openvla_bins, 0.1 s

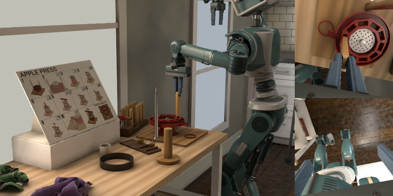R 417 -450 2423, 0 98 21, 52 -18 84, 110. L 145 -32 1911, 1 98 22, -85 -11 51, 10. Base. Camera 601, 0 -98 -21

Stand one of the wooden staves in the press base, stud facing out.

128 128 128 128 128 128 255 128 129 128 128 128 128 16 128 128 128
